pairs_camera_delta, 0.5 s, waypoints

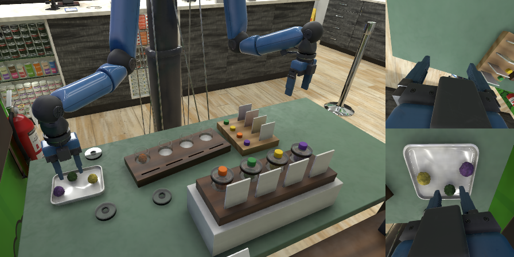R -383 134 802, -1 83 56, -86 28 -43, 46. L 426 -161 1046, -1 83 56, -83 31 -47, 94. Base. Camera 1466, 1 -83 -56

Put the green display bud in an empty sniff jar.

R: position x=+0 y=+10 z=+6 | L: position x=+0 y=+0 z=+0 | base forward=+0 left=+0 turn_left=+0.0
